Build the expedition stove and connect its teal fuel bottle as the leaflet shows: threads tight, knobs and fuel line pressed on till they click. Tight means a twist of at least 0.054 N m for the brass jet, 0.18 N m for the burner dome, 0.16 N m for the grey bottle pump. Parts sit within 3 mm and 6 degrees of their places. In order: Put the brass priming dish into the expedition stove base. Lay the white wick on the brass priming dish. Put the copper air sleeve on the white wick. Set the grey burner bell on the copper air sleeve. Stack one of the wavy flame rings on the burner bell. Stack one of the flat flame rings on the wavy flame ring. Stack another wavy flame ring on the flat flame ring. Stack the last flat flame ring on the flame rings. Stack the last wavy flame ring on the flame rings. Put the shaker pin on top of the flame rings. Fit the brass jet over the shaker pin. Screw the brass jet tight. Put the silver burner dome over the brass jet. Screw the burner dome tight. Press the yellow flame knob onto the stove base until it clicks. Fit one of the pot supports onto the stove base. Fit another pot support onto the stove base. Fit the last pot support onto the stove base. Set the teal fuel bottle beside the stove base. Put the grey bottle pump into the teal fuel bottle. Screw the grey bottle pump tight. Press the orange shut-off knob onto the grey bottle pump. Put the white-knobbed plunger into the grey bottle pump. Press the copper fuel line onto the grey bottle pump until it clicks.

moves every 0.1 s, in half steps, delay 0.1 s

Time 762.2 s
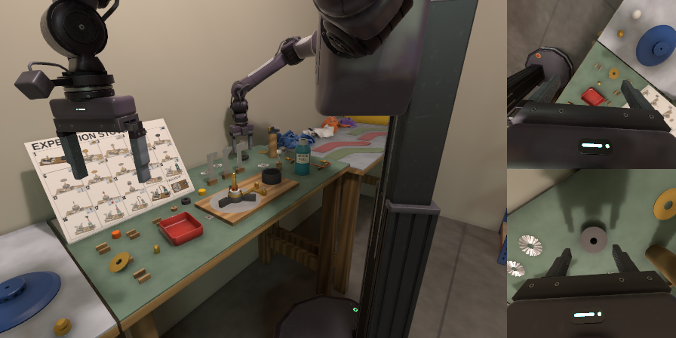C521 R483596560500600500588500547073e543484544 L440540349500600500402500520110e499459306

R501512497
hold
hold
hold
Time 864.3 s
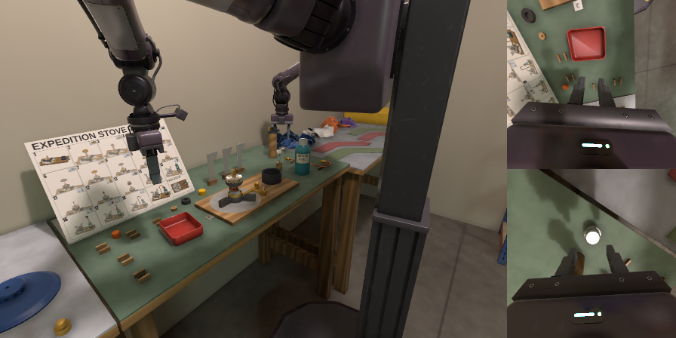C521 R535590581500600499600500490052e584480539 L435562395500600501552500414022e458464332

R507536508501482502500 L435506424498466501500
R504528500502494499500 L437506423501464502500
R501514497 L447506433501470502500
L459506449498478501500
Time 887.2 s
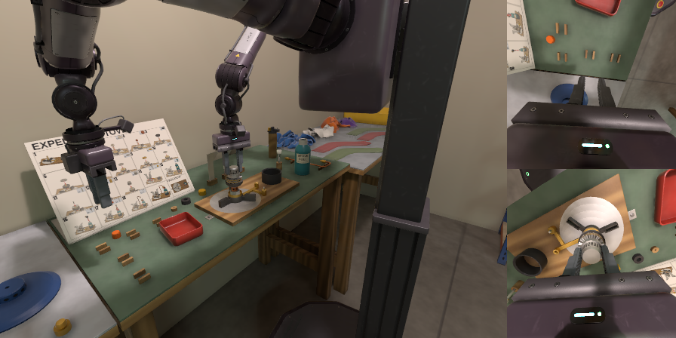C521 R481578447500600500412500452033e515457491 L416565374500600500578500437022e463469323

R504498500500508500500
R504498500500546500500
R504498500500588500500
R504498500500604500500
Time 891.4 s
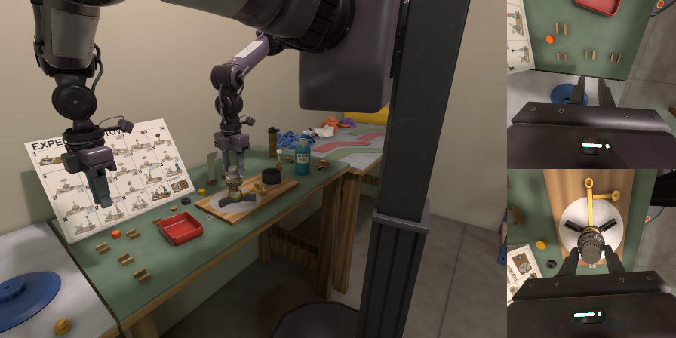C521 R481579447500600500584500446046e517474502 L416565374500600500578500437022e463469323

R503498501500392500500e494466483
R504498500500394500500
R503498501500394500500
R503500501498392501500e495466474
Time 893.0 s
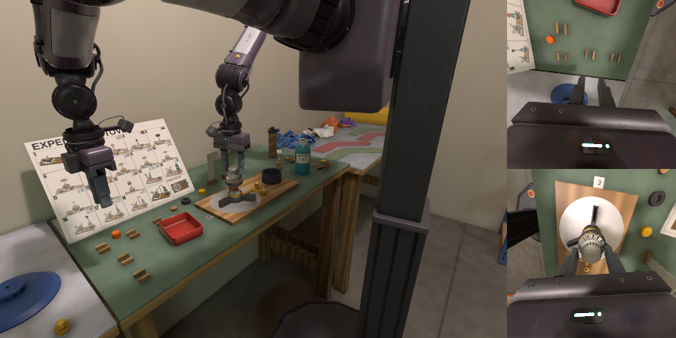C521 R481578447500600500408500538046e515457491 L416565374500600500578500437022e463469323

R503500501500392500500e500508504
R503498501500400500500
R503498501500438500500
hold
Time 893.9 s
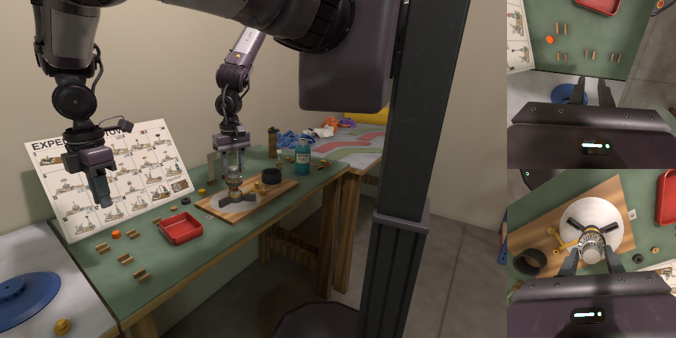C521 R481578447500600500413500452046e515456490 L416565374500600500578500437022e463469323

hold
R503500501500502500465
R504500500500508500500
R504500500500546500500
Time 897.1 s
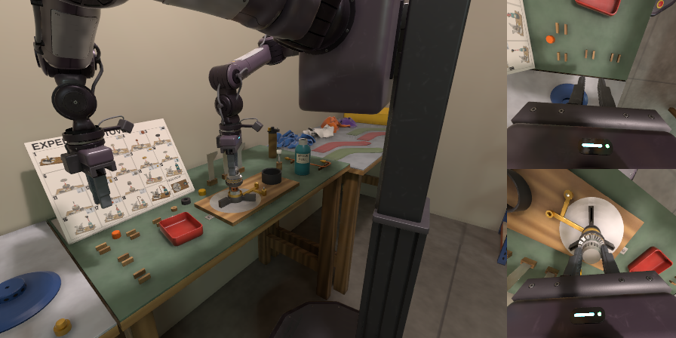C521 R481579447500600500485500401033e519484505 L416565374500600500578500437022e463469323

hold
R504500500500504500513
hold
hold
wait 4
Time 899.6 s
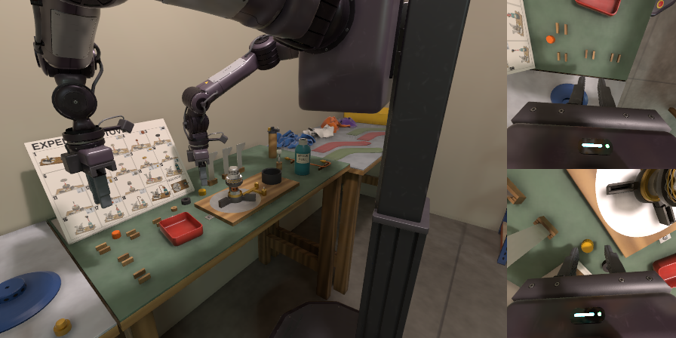C521 R450596466501600500530500405046e512488488 L416565374500600500578500437022e463469322

R505522502e500528483
hold
hold
hold
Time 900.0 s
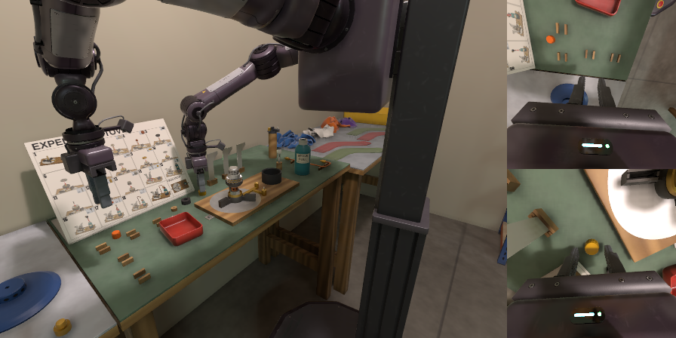C521 R448601467500600500533500406046e512494484 L416565374500600500578500437022e463469322

hold
R504508499
R504518499
R506522500
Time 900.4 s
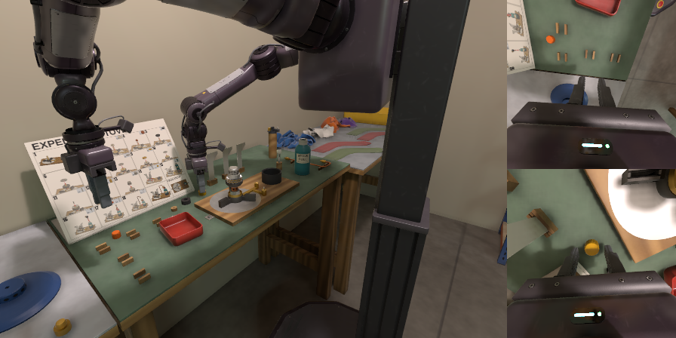C521 R448603467500600500533500406046e512495484 L416565374500600500578500437022e463469323

R504520500
R504510500
hold
R505498502
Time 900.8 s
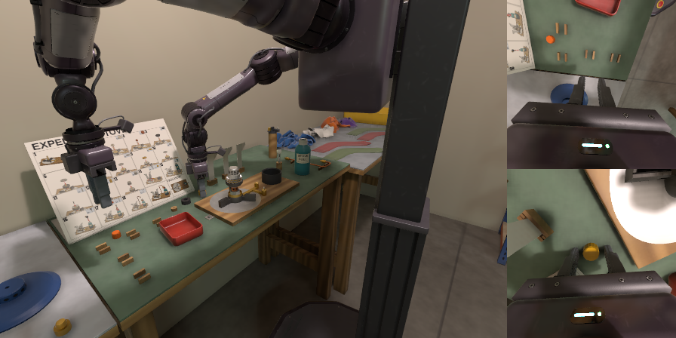C521 R448607467500600500533500406046e512498481 L416565374500600500578500437022e463469323

R504498500500500500460
R504498500500500500460
R504498500500500500460
R505498502500500500461
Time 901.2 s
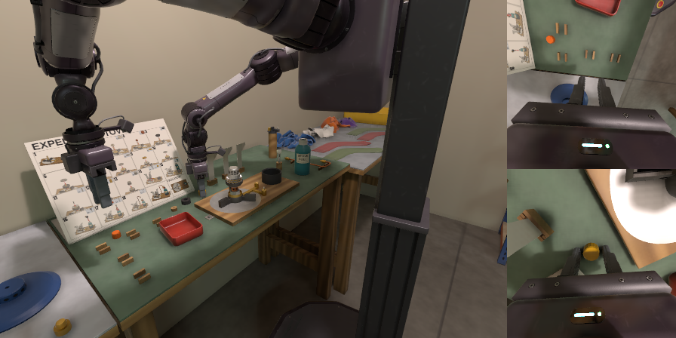C521 R448607467500600500533500406031e512498481 L416565374500600500578500437022e463469323

hold
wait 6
R506498500
R509498501
hold
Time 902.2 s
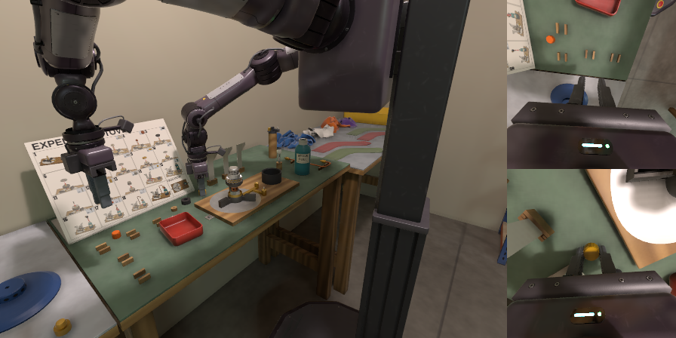C521 R448607467500600500533500406027e512498481 L416565374500600500578500437022e463469323

hold
hold
R504484500
R507466502
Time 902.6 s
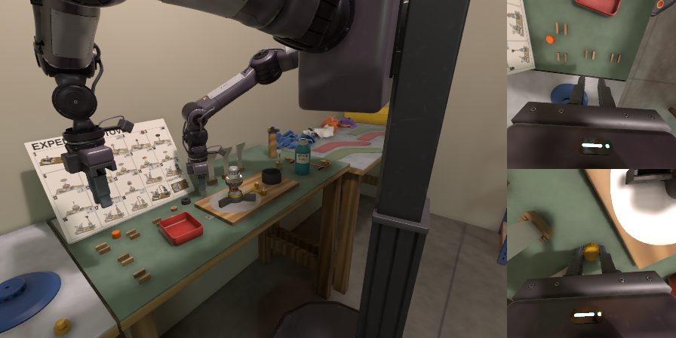C521 R449607467500600500533500406027e512498481 L416565374500600500578500437022e463469323

R521440505500494500500
R543424512500488500500
R573444517500478500500
R599474518499470498500
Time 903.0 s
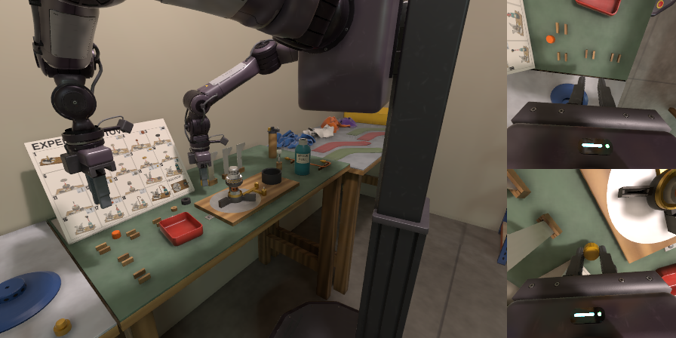C521 R453595468500600500537501407027e514489493 L416565374500600500578500437022e463469323

R611492509499466498500
R611496501500464500500
R608498485500464500500
R604496469499464498500e524484529
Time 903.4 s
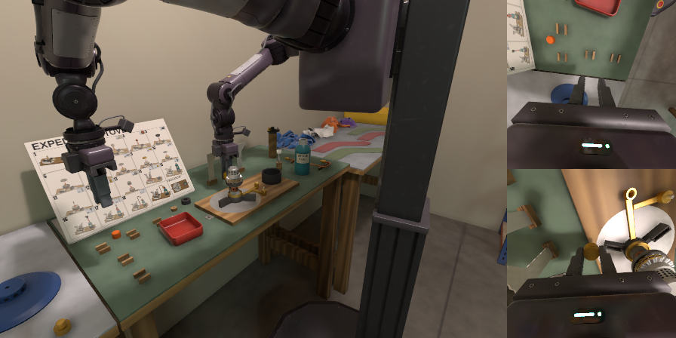C521 R476591471499600500559501419027e524483511 L416565374500600500578500437022e463469323

R601496455499464498500e508486510
R593498447499466498500
R582498445500470500500
R566502449500474500500
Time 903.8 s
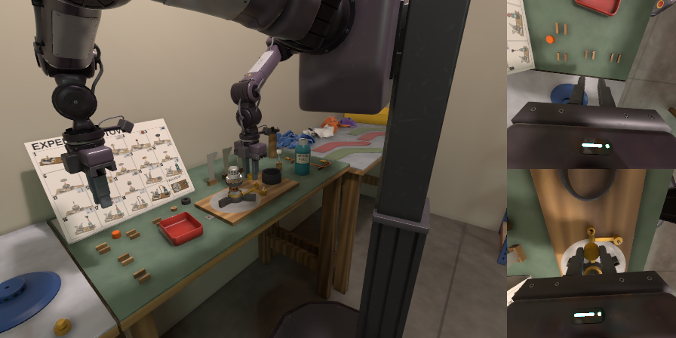C521 R497591461500600500579500439027e528480515 L416565374500600500578500437022e463470322

R538512471
R514520491499496498500
R502514499
hold
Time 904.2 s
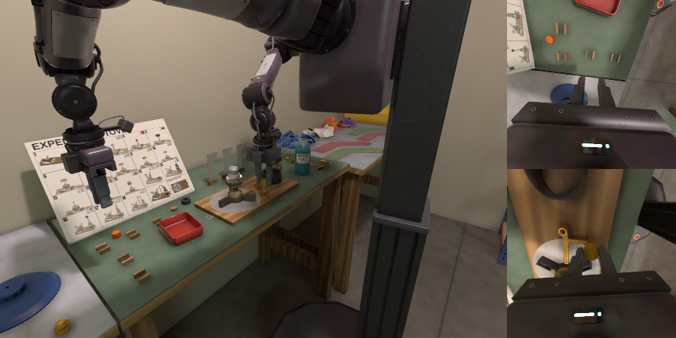C521 R506593454500600500586500449027e526484513 L416565374500600500578500437022e463470323

R503500501
R504498500501500502500
hold
hold
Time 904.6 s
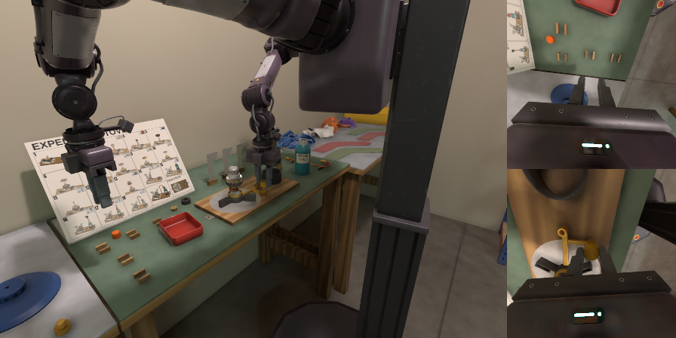C521 R506594454500600500586500449027e526484513 L416565374500600500578500437022e463470323

R501500502
hold
R503502501
R502504499
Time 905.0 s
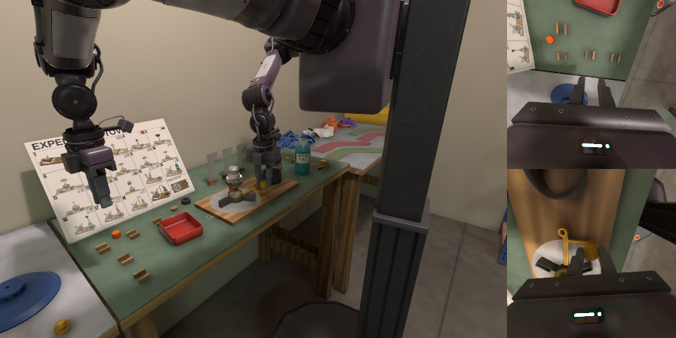C521 R506594454500600500586500449027e526484513 L416565374500600500578500437022e463470323

R501510497
R502516499
R503514501
R503506501
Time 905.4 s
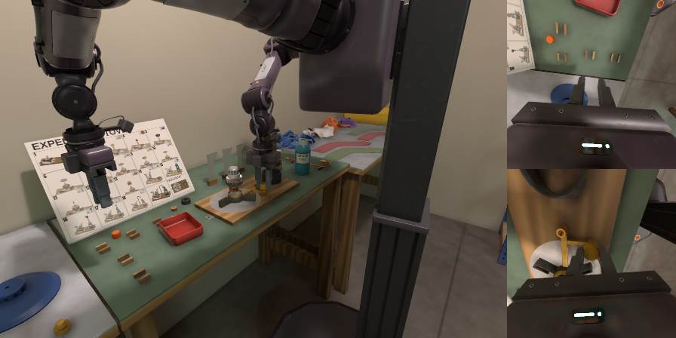C521 R506596454500600500586500449027e525486512 L416565374500600500578500437022e463470323

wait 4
R500500500
hold
R500498500
hold
hold
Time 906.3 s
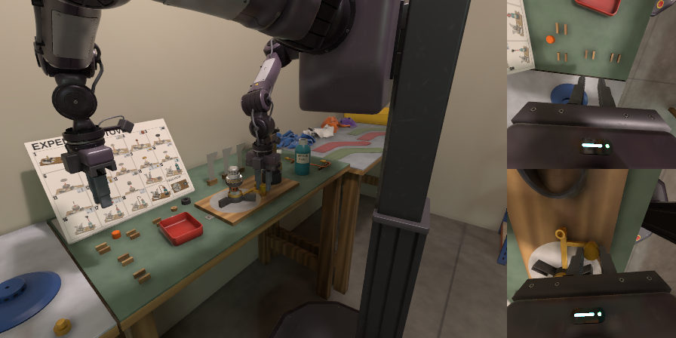C521 R506597454500600500586500449027e525486512 L416565374500600500578500437022e463470323

R500504500
R500510500e495502493
R500514500
R500520500
hold
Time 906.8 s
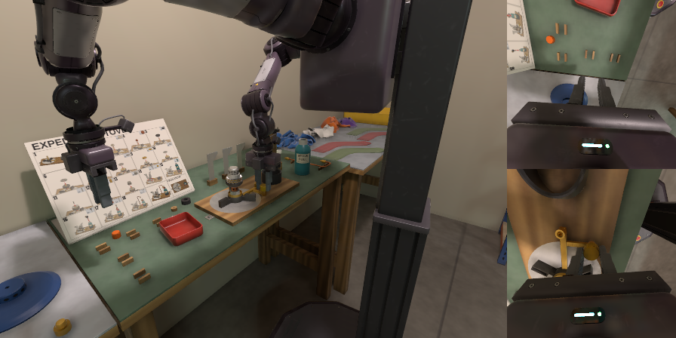C521 R506598454500600500586500449027e525486511 L417565374500600500578500437022e463469323

hold
R500506500
R500496500
R500492500
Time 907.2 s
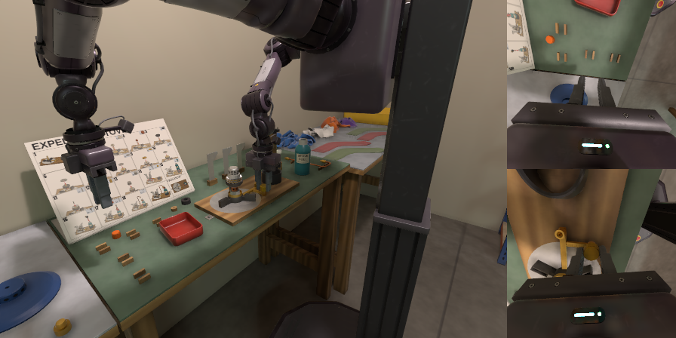C521 R506598454500600500586500449027e525486511 L416565374500600500578500437022e463469323

hold
hold
hold
R500496500
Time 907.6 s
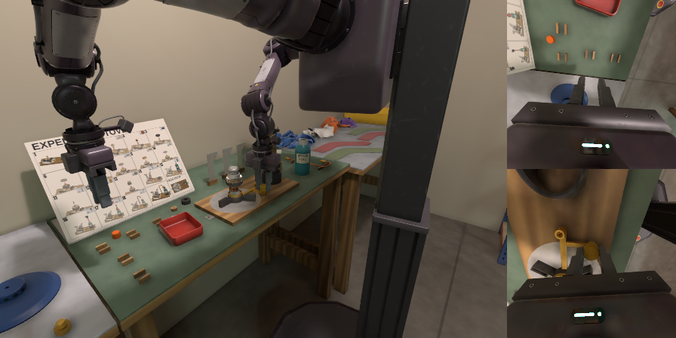C521 R506598454500600500586500449027e525486512 L416565374500600500578500437022e463470322

R500498500500500500512
hold
hold
hold
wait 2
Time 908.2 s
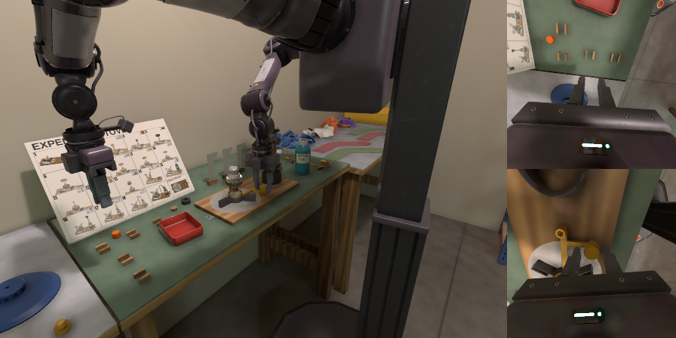C521 R505598454500600500586500449039e525486512 L416565374500600500578500437022e463469323

R504496500
R504476500
R500454506
R490450536500504500500
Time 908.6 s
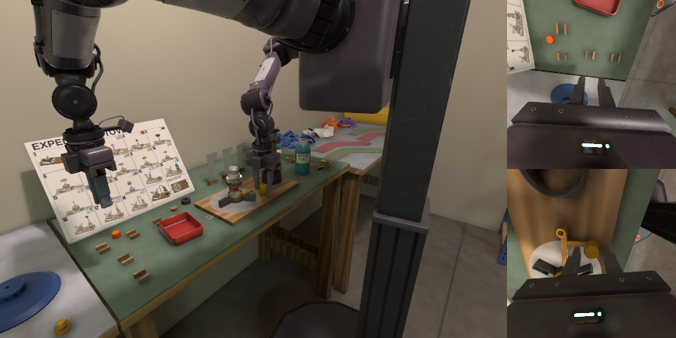C521 R505596454500600500586500449039e525485512 L416565374500600500578500437022e463469323

R478454566500506500481e531454537
R473458581500506500500e541454540
R472460583500508500500e541460536
R472460583500508500500
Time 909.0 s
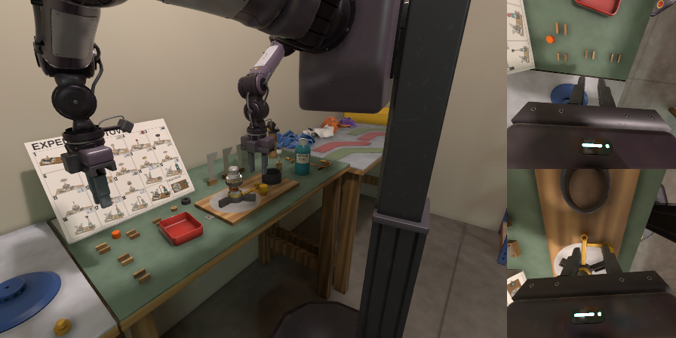C521 R501585466500600500584500446033e532475520 L416565374500600500578500437022e463469323

R470462584500506500500
R470466584500508500500
R471468586501508502500
R471472588501508502500
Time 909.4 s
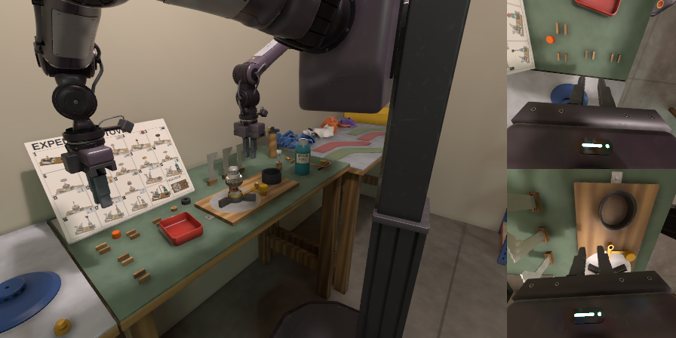C521 R494577485500600500581500441020e541469526 L416565374500600500578500437022e463469323

R469474589500508500500e515480505
R469474589500506500500
R471476586500506500500
R474488578502508499500
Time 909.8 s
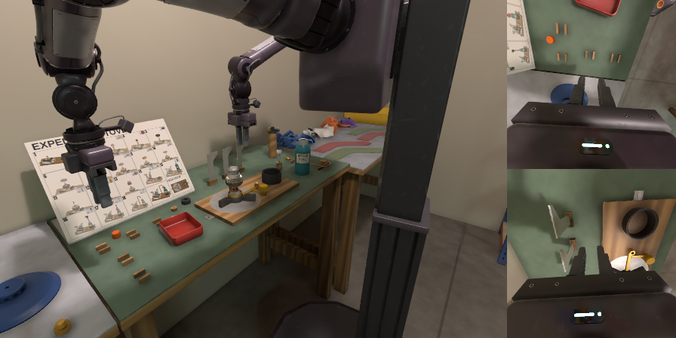C521 R486571504500600500577500437020e547465529 L416565374500600500578500437022e463469322

R479500564502506499500
R490512536
R499520513501502502500
R503514501
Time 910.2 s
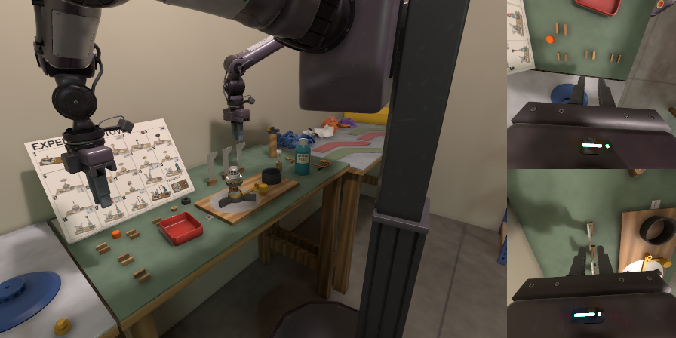C521 R481571518501600500575499433020e546465529 L416565374500600500578500437022e463470322

hold
hold
hold
R504516505
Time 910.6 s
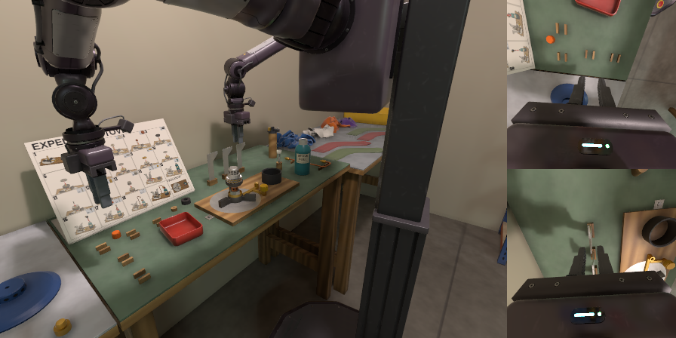C521 R481573518500600500574500433020e546467529 L416565374500600500578500437022e463470322

R505532507
R506538504
R504534500
R503518501
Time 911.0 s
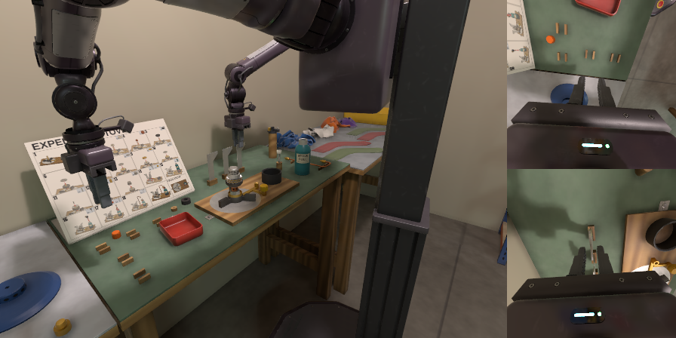C521 R482578519500600500574500433020e545470529 L416565374500600500578500437022e463470322

R503504501
hold
R504498499500500500480
hold
hold
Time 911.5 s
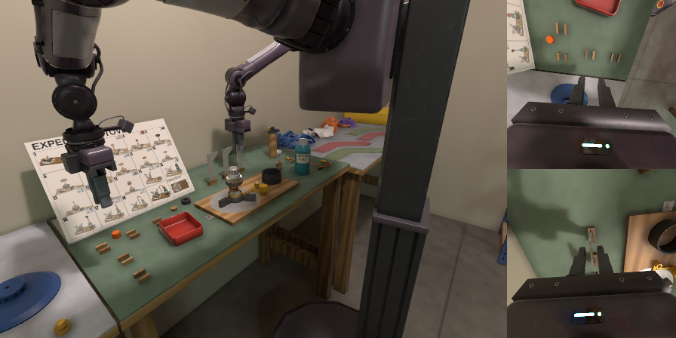C521 R481581519500600500574500433020e544471528 L416565374500600500578500437022e463470322

hold
hold
hold
hold
